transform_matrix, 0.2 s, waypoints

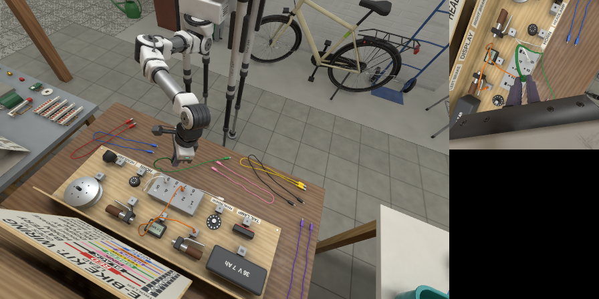R 838 218 1038, 21 -27 -94, -79 -62 1, 11. Base. Camera 1123 470 1658, -54 -16 -83, -40 91 9
matrix: 0.582 -0.786 0.206 0.838 -0.737 -0.618 -0.274 0.218 0.343 0.007 -0.939 1.038; gripper: 0.011
base: 0.000 0.000 0.000

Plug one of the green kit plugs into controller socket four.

matrix: 0.584 -0.724 0.367 0.888 -0.608 -0.689 -0.394 0.193 0.539 0.007 -0.843 1.005; gripper: 0.000
